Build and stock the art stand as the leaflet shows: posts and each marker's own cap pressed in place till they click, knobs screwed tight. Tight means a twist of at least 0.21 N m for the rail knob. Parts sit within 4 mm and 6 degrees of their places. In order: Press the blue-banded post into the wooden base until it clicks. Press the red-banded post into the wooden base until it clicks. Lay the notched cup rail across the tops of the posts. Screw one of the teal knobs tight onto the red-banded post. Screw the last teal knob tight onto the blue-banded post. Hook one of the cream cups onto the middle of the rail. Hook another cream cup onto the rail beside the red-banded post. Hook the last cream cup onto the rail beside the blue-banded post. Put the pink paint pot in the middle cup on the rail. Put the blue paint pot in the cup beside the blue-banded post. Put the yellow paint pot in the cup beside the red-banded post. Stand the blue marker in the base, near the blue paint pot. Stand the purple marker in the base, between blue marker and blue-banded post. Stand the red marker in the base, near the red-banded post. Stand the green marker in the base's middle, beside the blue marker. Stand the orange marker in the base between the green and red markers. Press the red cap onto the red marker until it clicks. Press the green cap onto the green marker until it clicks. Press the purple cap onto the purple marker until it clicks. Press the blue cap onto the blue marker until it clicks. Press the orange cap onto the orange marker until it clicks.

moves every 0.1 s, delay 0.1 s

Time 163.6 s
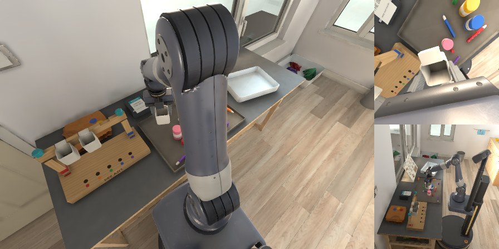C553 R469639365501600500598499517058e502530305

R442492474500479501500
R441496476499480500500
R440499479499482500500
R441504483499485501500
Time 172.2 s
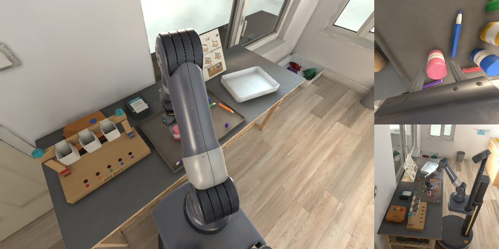C554 R487680373512598487573500568063e495551337

hold
hold
hold
hold
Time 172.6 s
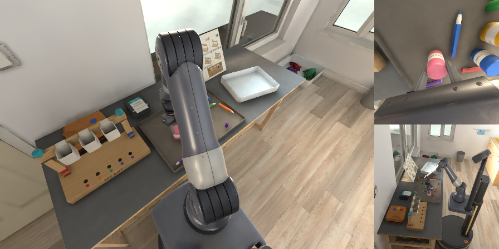C554 R487680374512598487573500568048e495551337

hold
R500500499500500500494
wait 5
R501490499
R499479499
R492468496
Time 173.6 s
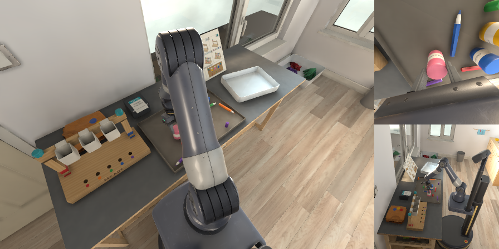C554 R487677373512598487573500568048e495550336

R483461493
R472456488501501500500
R463455485501502500500
R458457483500502501500
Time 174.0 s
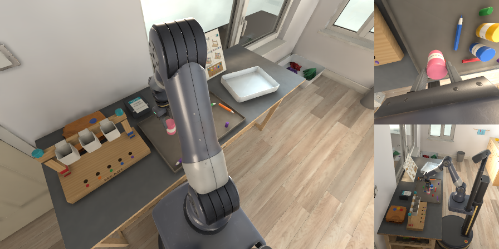C554 R477660370512599488574499567048e495542326

R456459483500502501500
R454459482500503501500
R454461481
R453464481500502501500
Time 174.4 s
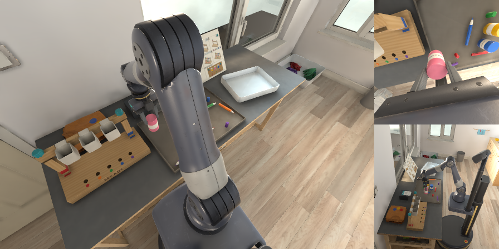C553 R458642362511599488576499565048e492536314

R452465481
R450466480500502501500
R449468480
R449470480500501501500
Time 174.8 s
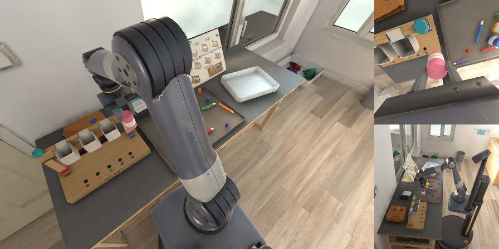C553 R436628354510599488578499563048e487535307

R449473479501501501500
R448478479
R449483479500500501500
R454493481
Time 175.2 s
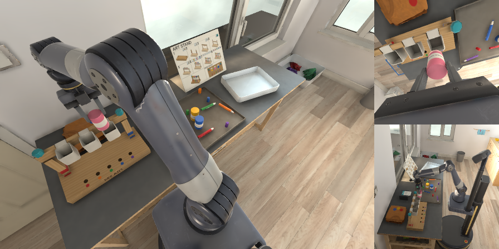C553 R413617345510599490578499562048e477538305

R461502484
R473513489
R484520493
R494520497
